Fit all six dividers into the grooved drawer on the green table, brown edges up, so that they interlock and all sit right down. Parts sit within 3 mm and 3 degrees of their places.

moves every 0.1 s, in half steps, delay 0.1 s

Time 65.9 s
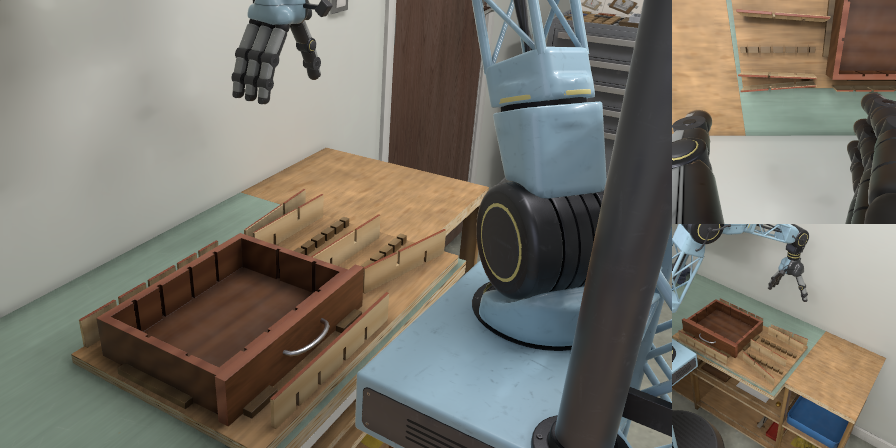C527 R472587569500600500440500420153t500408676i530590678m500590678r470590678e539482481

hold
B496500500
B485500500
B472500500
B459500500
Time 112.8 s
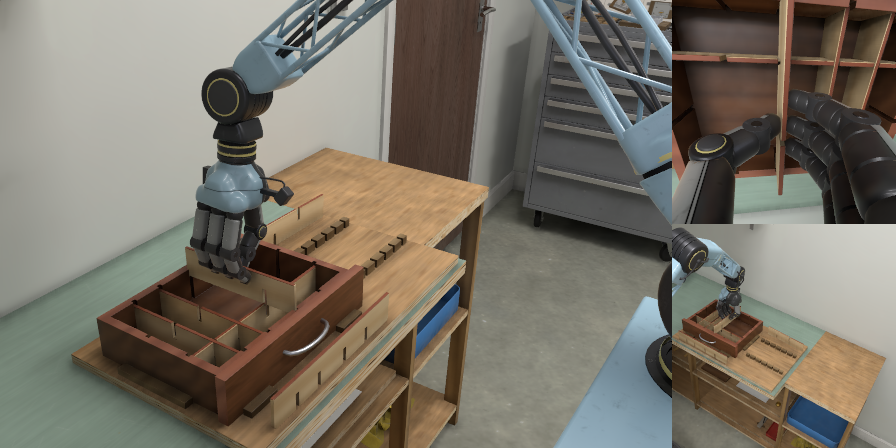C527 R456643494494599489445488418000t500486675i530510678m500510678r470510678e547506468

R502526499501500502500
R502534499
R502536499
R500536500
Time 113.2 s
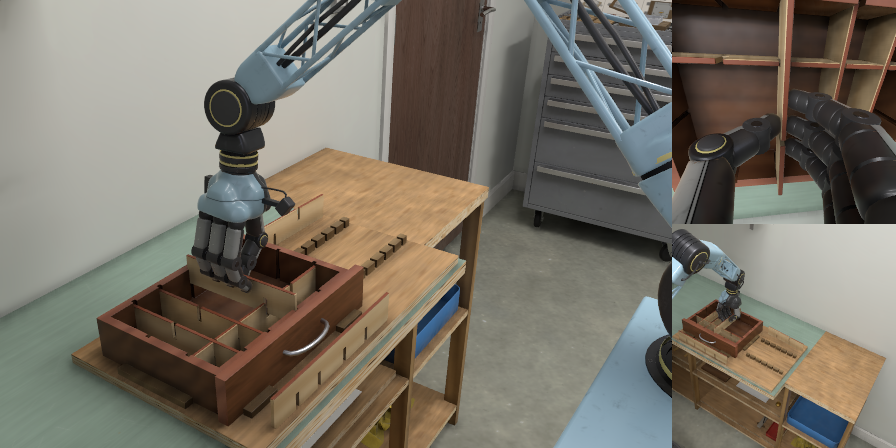C527 R456649494493599489445487418000t500486675i530510678m500510678r470510678e545509469

R500534500
R500526500
R500518500
R500510500
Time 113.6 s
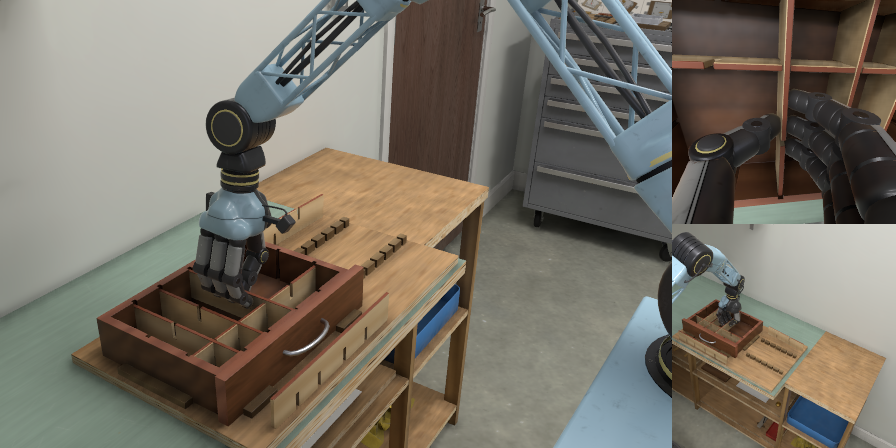C527 R456656494493599489445487418000t500486675i530510678m500510678r470510678e543512471

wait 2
Rt500509496i500495498m500494497r500496498
R500502500t500501500i500499500m500499500r500499500
R500500500t500499500i500501500m500501500r500501500
hold
R500500500t500499500i500501500m500501500r500501500
R500492500i500501500m500501500r500501500
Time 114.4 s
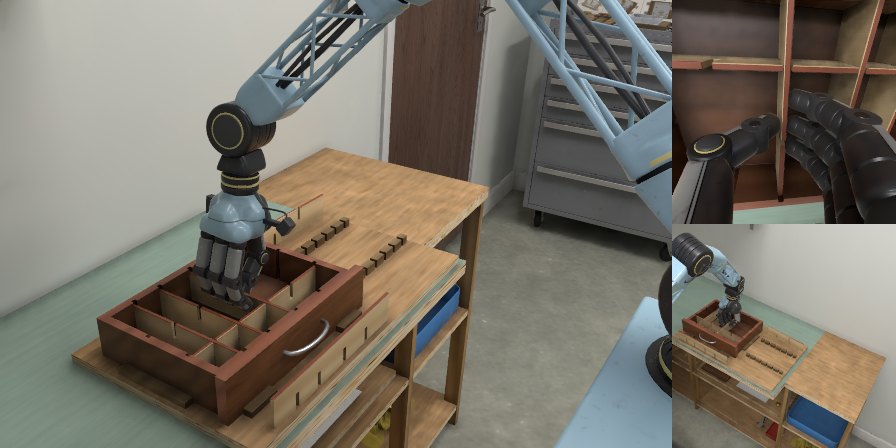C527 R456656494493599490445487418004t500484676i530511678m500512678r470512678e543512471

R502468499t500495500i500505500m500505500r500506500
R502444501500502500500t500493500i500507500m500507500r500506500
R504436513500516500500t500494500m500506500
R507446531499528498500t500498500
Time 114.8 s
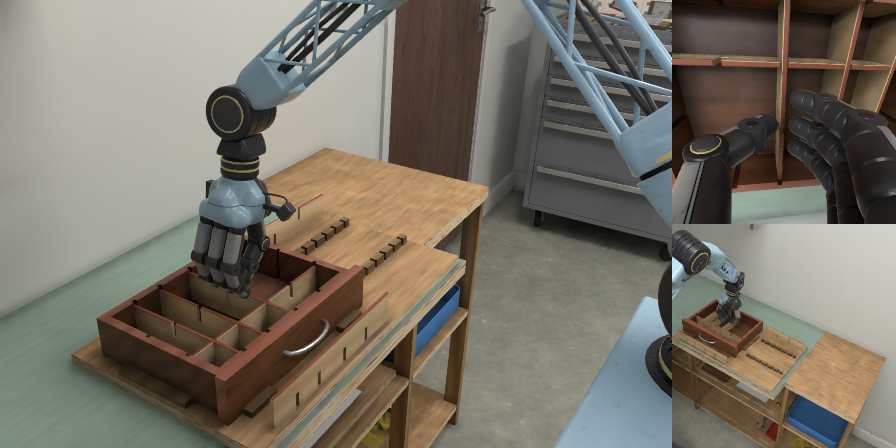C527 R456646495492599490441488420015t500479676i530517678m500517678r470517678e546506468

R510464549499534498500
R514480561500536500500
R517492566500536500500
R516496566500536500500
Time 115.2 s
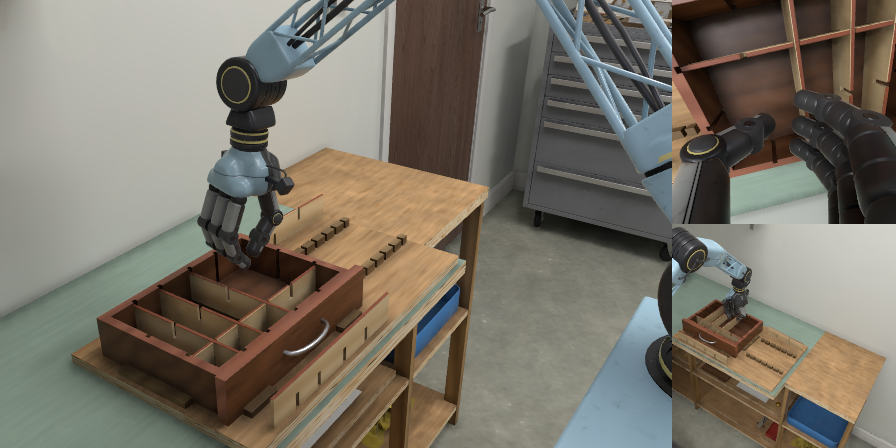C527 R460641510490599492420488441017t500479676i530519678m500519678r470518678e549505468

R516500566500536500500
R516500566500536500500
R517500566502536499500
R516500566502536499500
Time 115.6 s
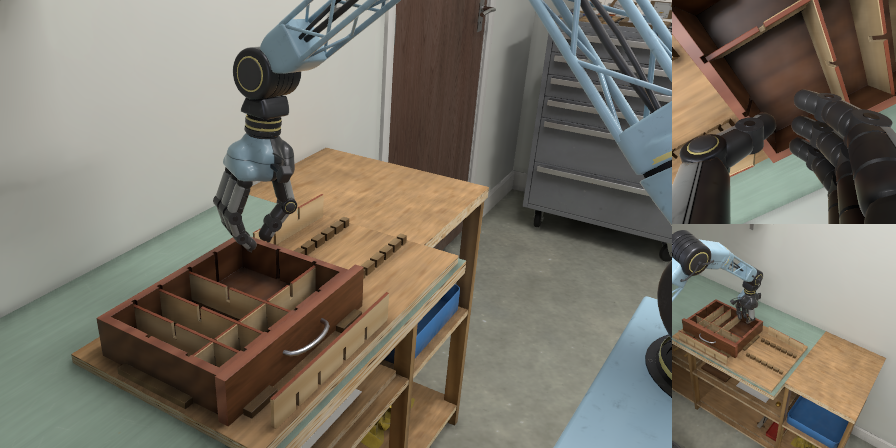C527 R463641524489599495407488465017t500479676i530519678m500519678r470518678e549507471

R515500564500536500500
R518500568500536500500
R517500566502536499500
R516500566502536499500
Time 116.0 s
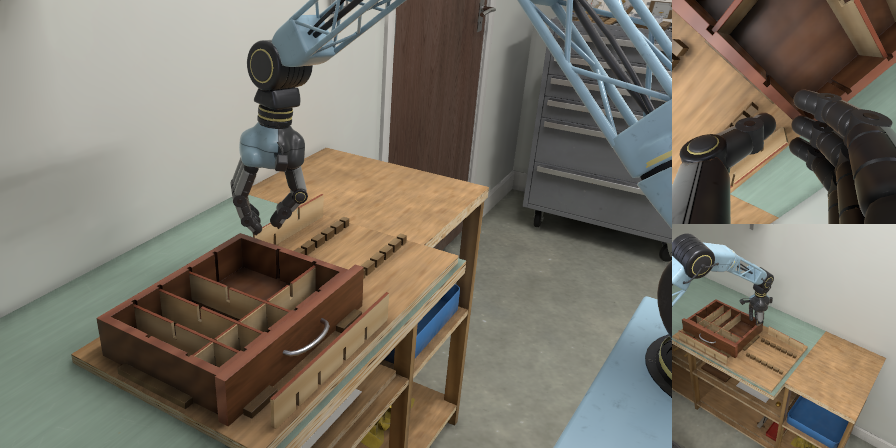C527 R466641537488599498401488489017t500479676i530519678m500519678r470518678e548510474

R516500566502534499500
R516500566501534502500
R516500566501536502500
R516500566502536499500
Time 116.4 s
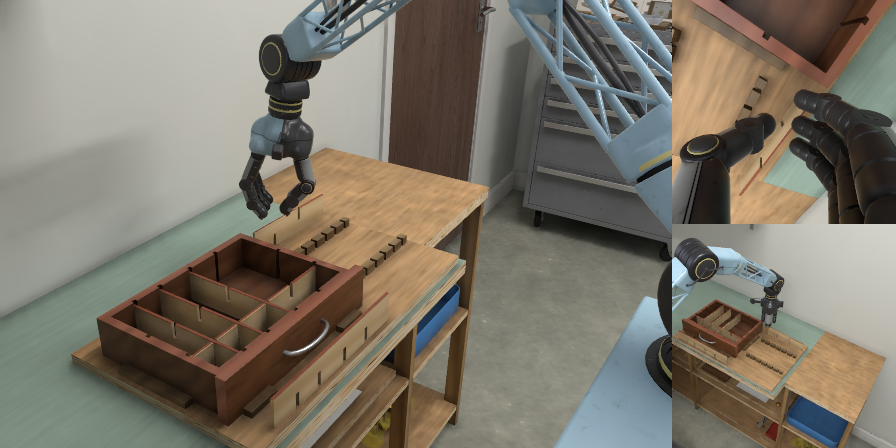C527 R470640554488599502403488519017t500479676i530519678m500519678r470518678e547515477

R516502566502536499500
R516504566500536500500
R516506566500536500500
R514512562502536499500
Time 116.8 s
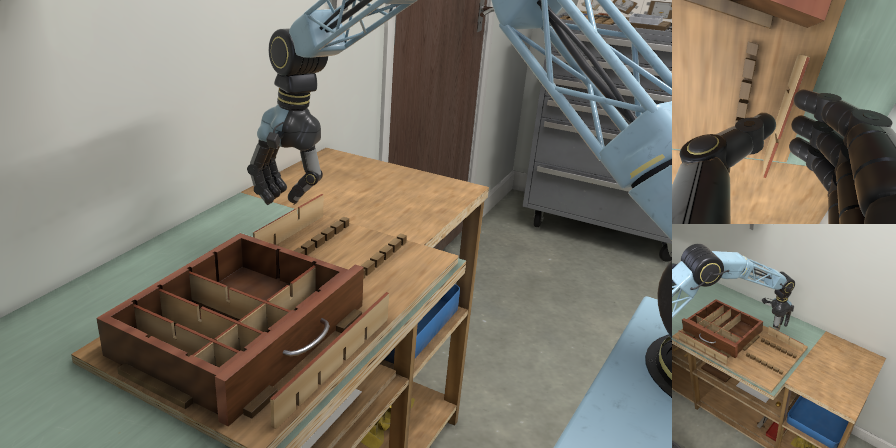C527 R473642568489599504411488545017t500479676i530519678m500519678r470518678e544521482

R510522549502532499500
R508528533502526499500
R505520517502514499500
R502506506
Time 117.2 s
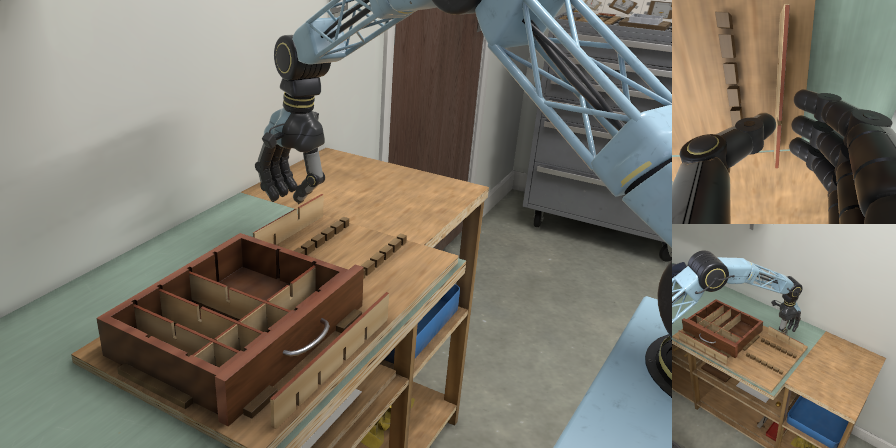C527 R475646575491599506419489558017t500479676i530519678m500519678r470518678e541527484

hold
R500500500501500502500
hold
R500498500500500500500
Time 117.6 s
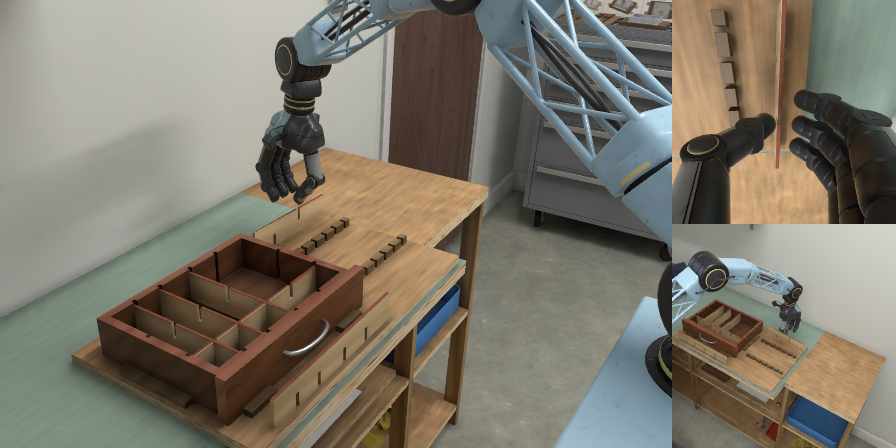C527 R475646575490599507419488558017t500479676i530519678m500519678r470518678e542527485

hold
hold
R502528499
R501554498
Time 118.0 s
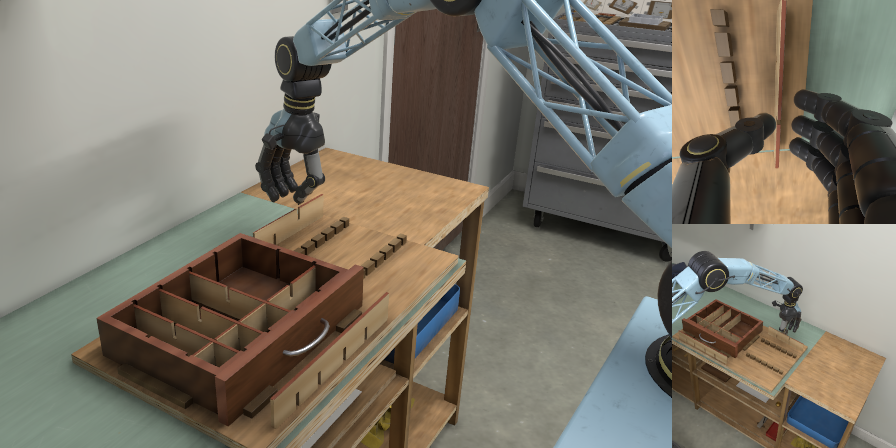C527 R475650575490599507419488558017t500479676i530519678m500519678r470518678e541528485

R499560498
R500544500
R502524499
hold
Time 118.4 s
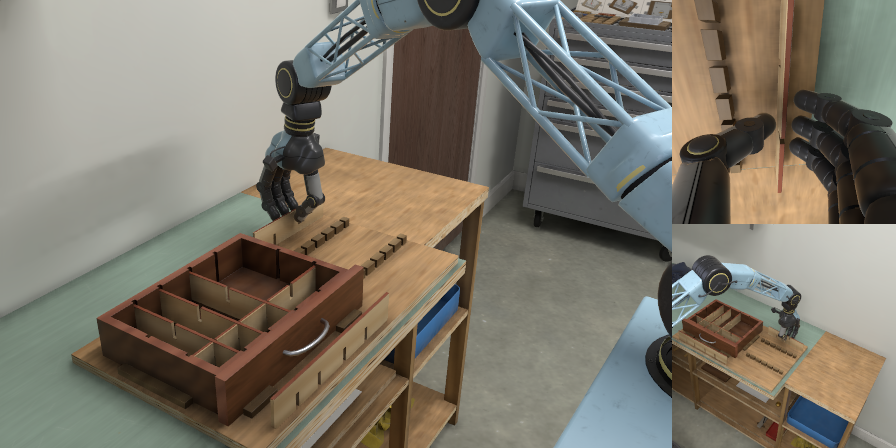C527 R475658575490599507419488558017t500479676i530519678m500519678r470518678e540532487

hold
hold
Rt500502500i500498500m500498500r500498500
R500500500t500505500i500495500m500495500r500495500
Ri500495500m500495500
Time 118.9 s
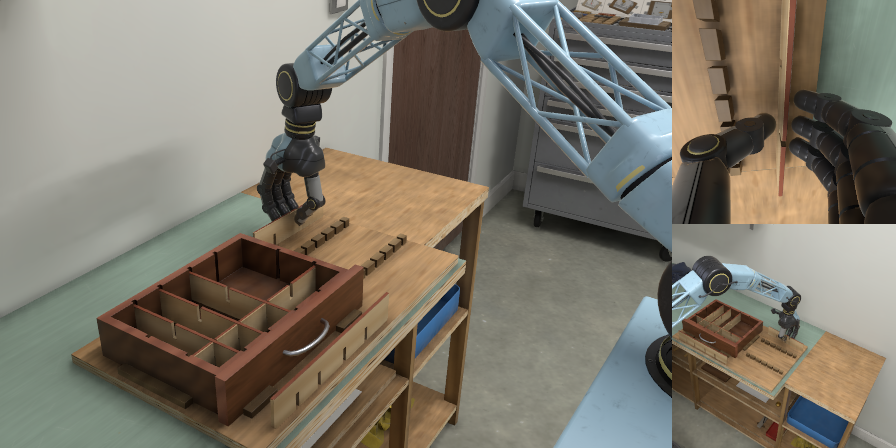C527 R475658575490599507419488558014t500480676i530517678m500517678r470517678e540532487

Rt500505500i500495500m500494500r500495500
Rt500505500i500495500m500494500r500495500
Rt500505500i500495500m500494500r500495500
Rt500501500i500494500m500494500r500495500
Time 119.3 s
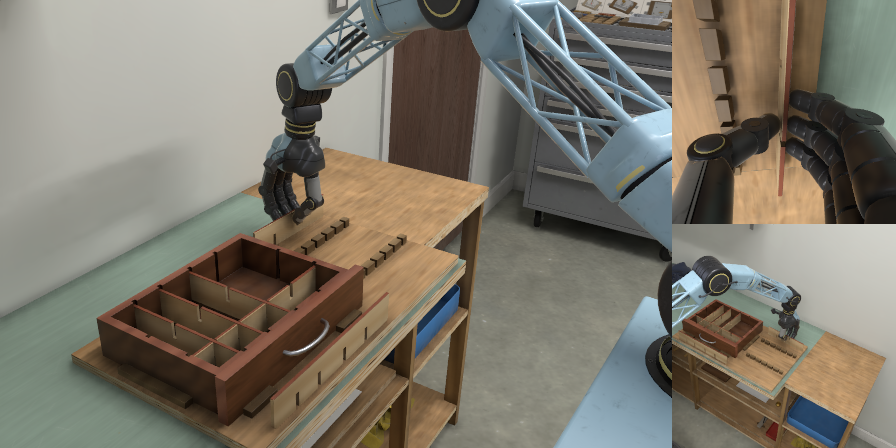C527 R475658575490599507419488558003t500485676i530511679m500511679r470511679e540532487

Rt500504499i500498499m500497499r500498499
Rt500511495i500496497m500495497r500495497
Rt500519491i500493496m500492495r500493496
R500496500t500520490i500491496m500490495r500491496
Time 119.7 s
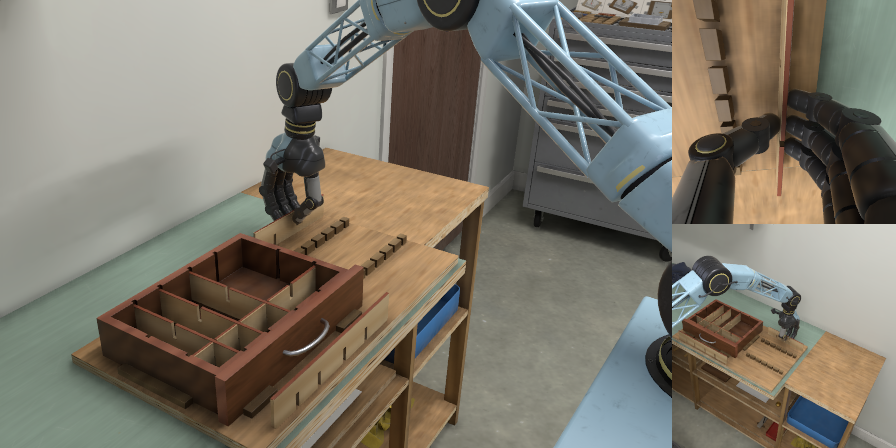C527 R475658575490599507419488558001t500486676i530510678m500510678r470510678e540532487

R500472500
R499444498
R499424490500498500500
R497418482500492500500
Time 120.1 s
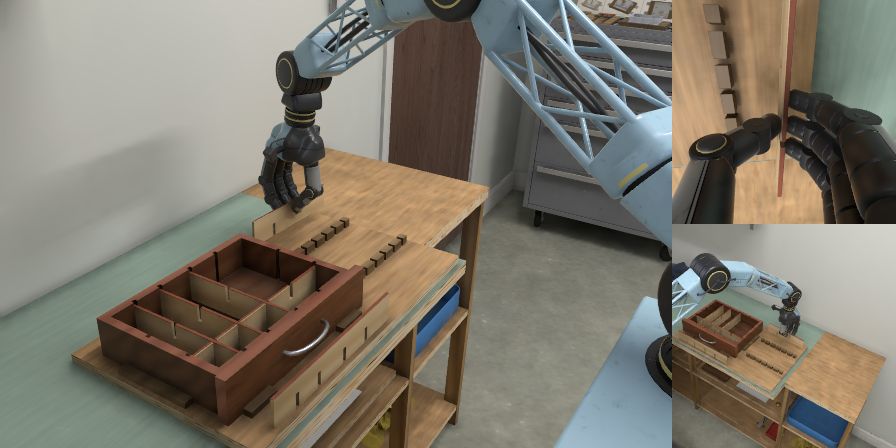C527 R475646573490599507419488557000t500486675i530510678m500510678r470510678e542527484

R496432474500480500500
R496454466498468501500
R494470460498464501500
R493476456498464499500
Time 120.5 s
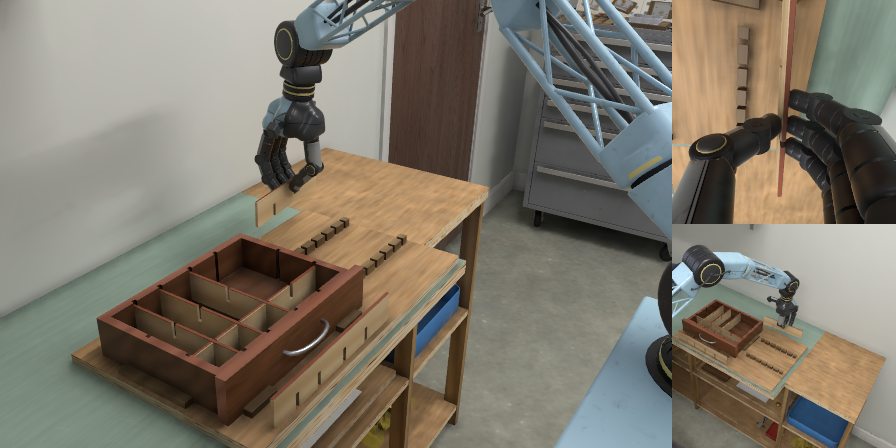C527 R474637567488599505409487540000t500486675i530510678m500510678r470510678e546518480

R492482450498464499500
R492490450498464501500
R493492450498464501500
R493494448498464501500
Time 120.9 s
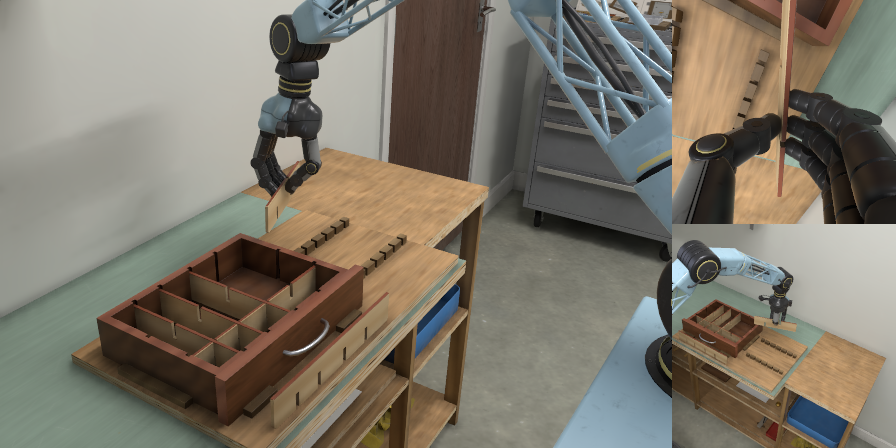C527 R472634556488599501402488514000t500486675i530510678m500510678r470510678e549513478

R490498447498464499500
R493500448498466499500
R493500448498466499500
R493498450498464501500
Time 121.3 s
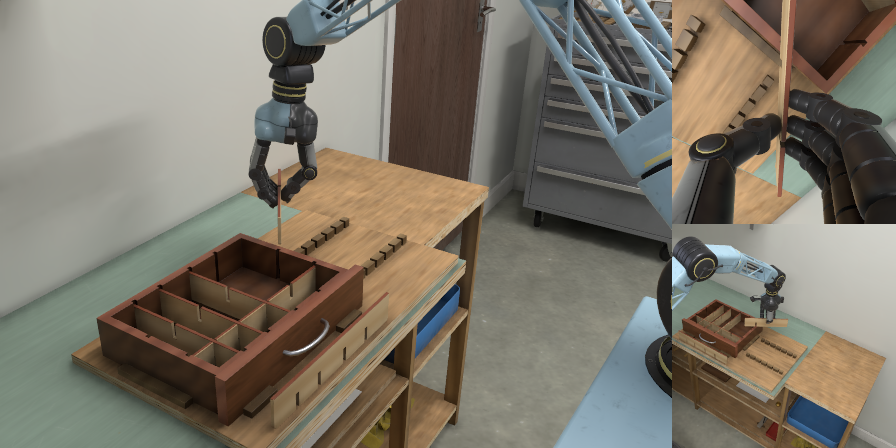C527 R470634543489599496402488484000t500486675i530510678m500510678r470510678e551510475

R491498448498464501500
R491500448498464499500
R491500448498464499500
R491500448498464499500
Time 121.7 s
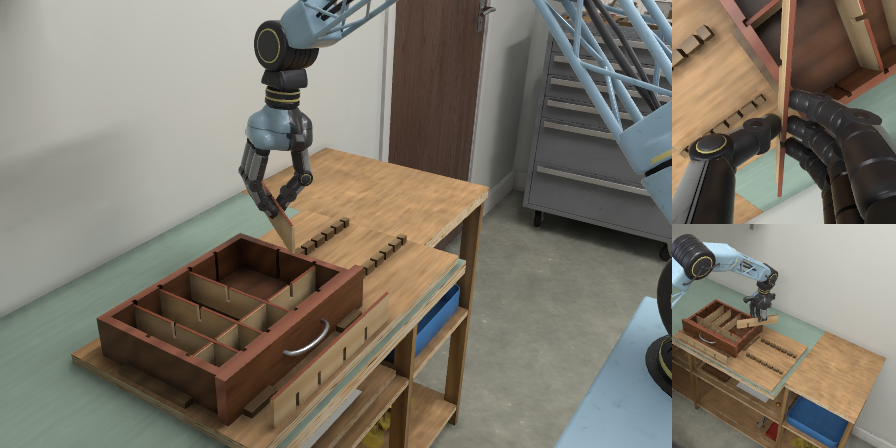C527 R468634531491599492410488457000t500486675i530510678m500510678r470510678e553508474

R493498448498464499500
R491498448498464501500
R491500448498466501500
R491500448498466499500
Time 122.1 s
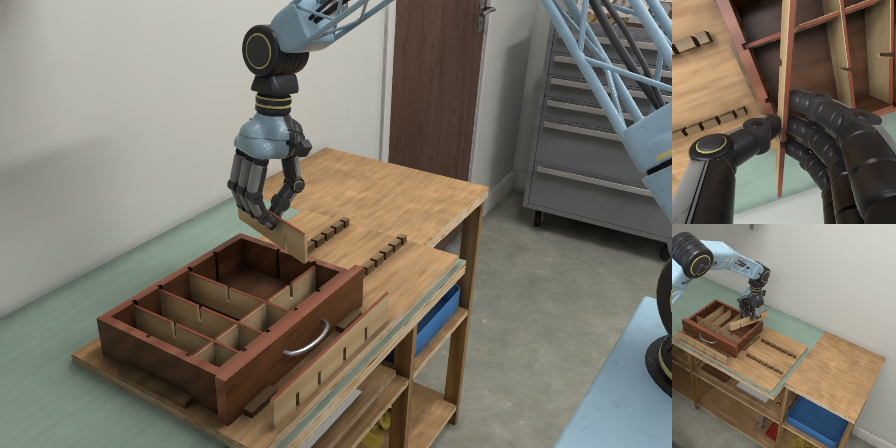C527 R467634521493599490423488438000t500486675i530510678m500510678r470510678e553506472

R490504447498464499500
R492506450499466498500
R493514456499472498500
R496520466498480499500
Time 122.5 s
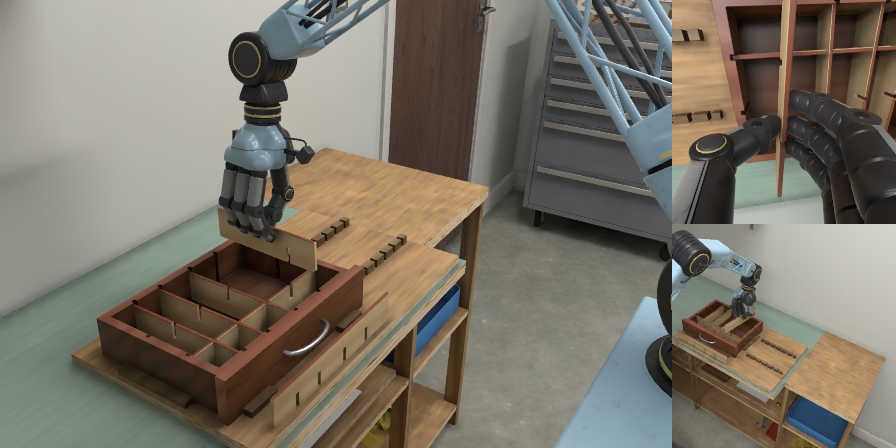C527 R465636510498599488442489419000t500486675i530510678m500510678r470510678e552505471

R497514482498490501500
R500504494
hold
R500500500
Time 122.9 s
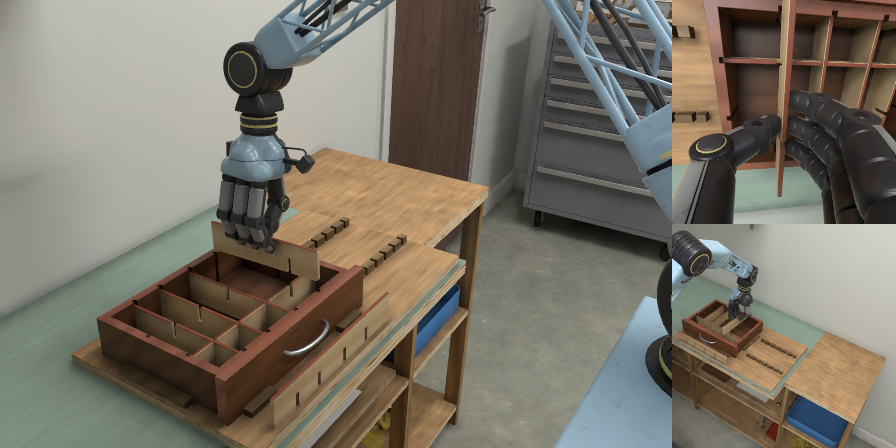C527 R465637508498599487444488418000t500486675i530510678m500510678r470510678e552506471

hold
R500500500501498498500
R499504498
R499510498
R502516499
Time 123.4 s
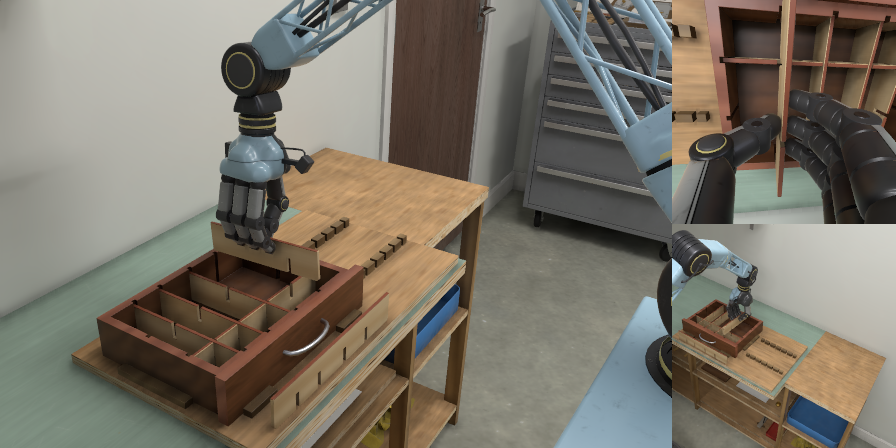C527 R464638508499599487445489417000t500486675i530510678m500510678r470510678e551506471

R499516502
R495516504
R500516500504500505500
R505514496507500508500
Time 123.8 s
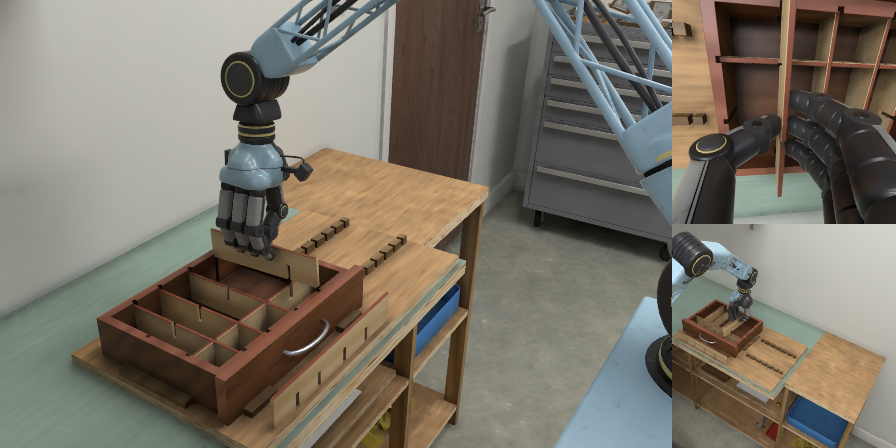C527 R464642508499599488445489417000t500486675i530510678m500510678r470510678e550507472

R505506496
R502502499
hold
hold
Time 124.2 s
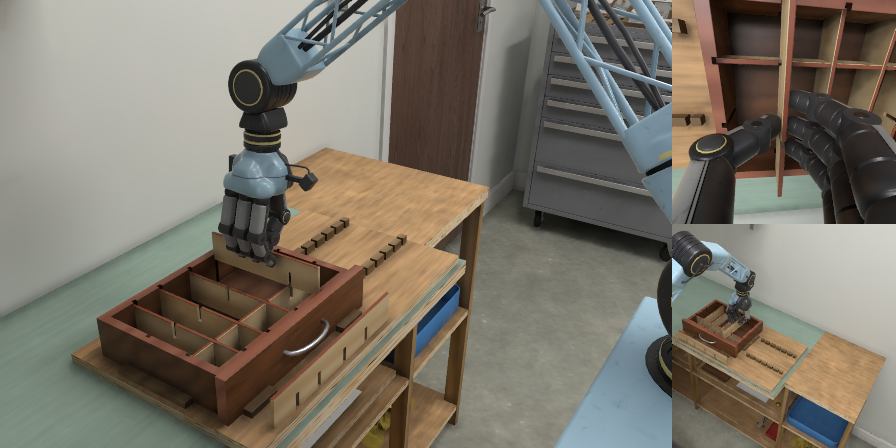C527 R465644508495599490445489417000t500486675i530510678m500510678r470510678e551506471

hold
hold
R500512500501500502500
R502526499
R502536499
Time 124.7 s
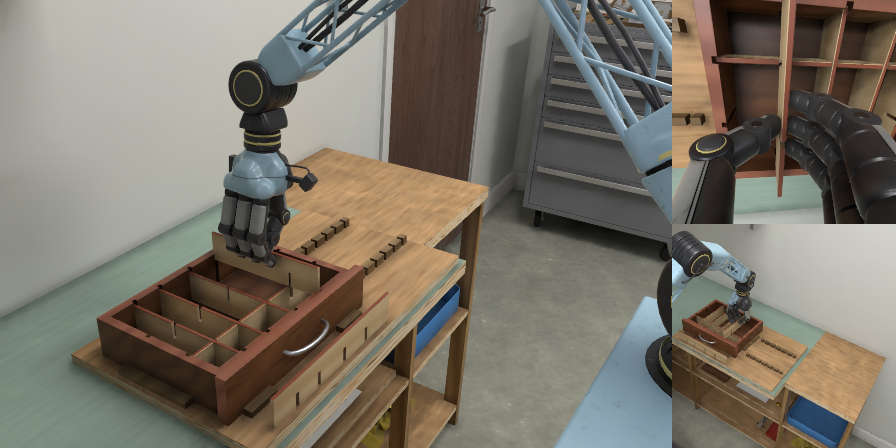C527 R465645508495599491445489417000t500486675i530510678m500510678r470510678e551507472

R501538498
R500536500
R500534500
R500526500
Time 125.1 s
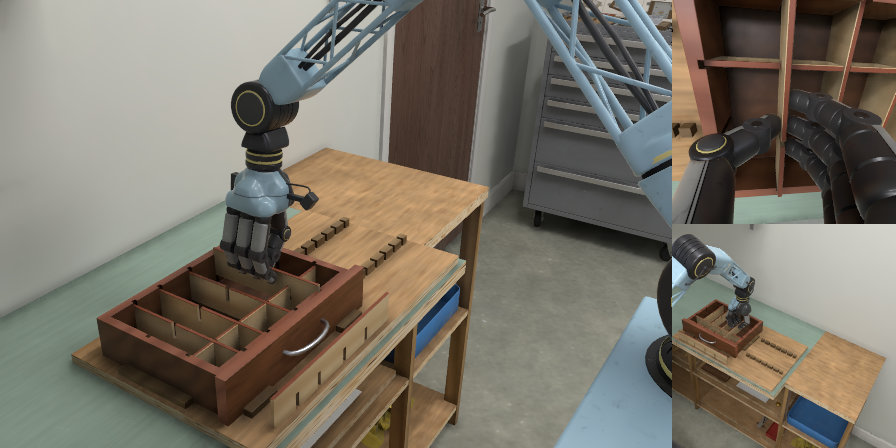C527 R465653508495599490445489417000t500486675i530510678m500510678r470510678e548511475

R502518499
R502508499
hold
hold
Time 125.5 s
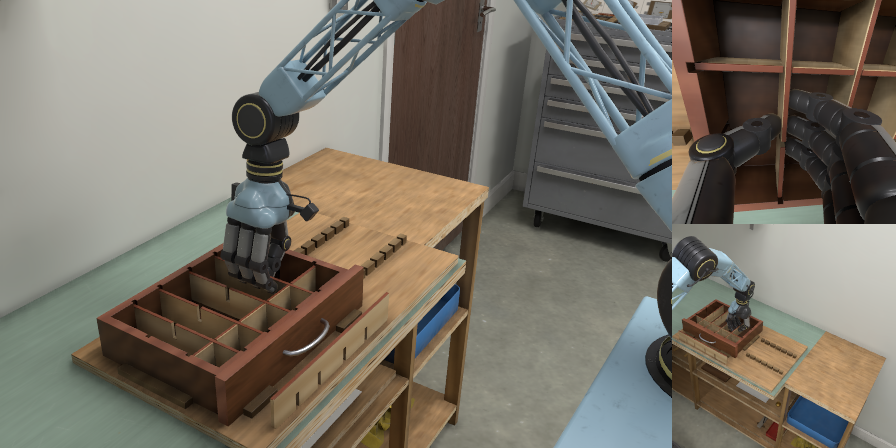C527 R465656508494599491445489417000t500487675i530510678m500510678r470510678e548512475

Rt500514494i500493497m500492497r500493497
R500500500t500505498i500498499m500497499r500498499
Rt500499500i500501500m500501500r500501500
R500498500
Rt500499500i500501500m500501500r500501500
R500492500
R500468500t500497500i500503500m500503500r500503500
R502446499500502500500t500496500i500503500m500504500r500503500
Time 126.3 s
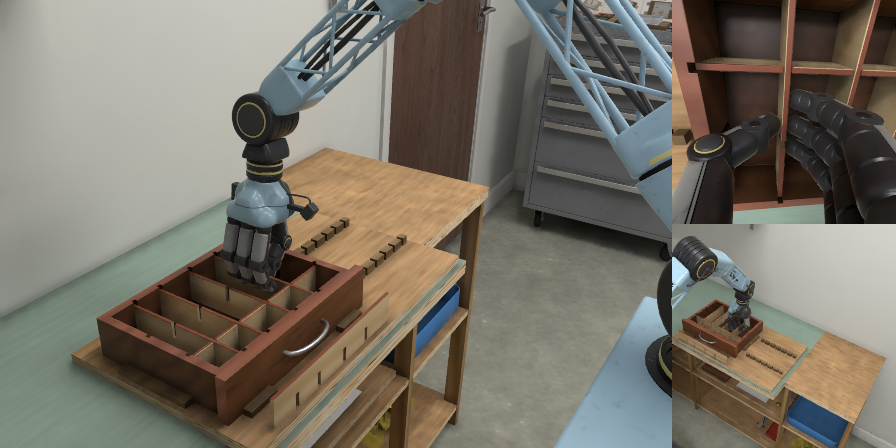C527 R465655508495599491445489417005t500484676i530512678m500512678r470512678e549511474

R507442494501514502500m500503500
R511452488499526502500t500499500i500503500m500503500r500503500
R518466478496532501500
R524478470495534504500
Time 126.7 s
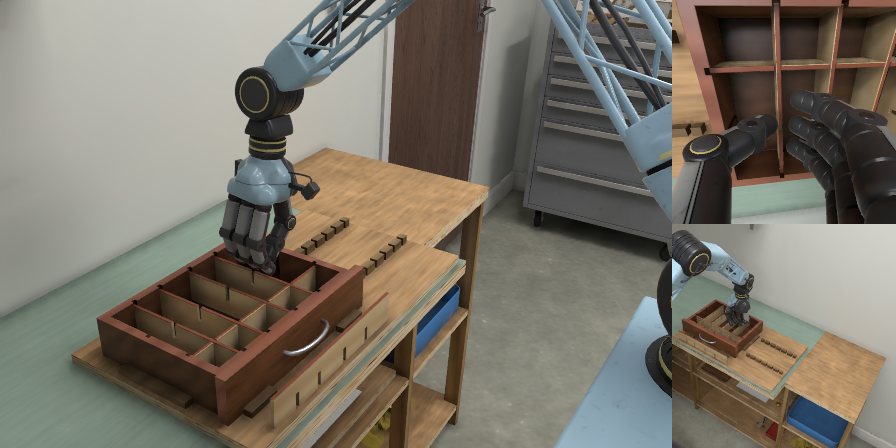C527 R467644506492599491435488425012t500481676i530516678m500516678r470515678e554503468

R527486465495534504500
R531490464497534503500t500499500
R530496462497534503500
R530498460497534503500
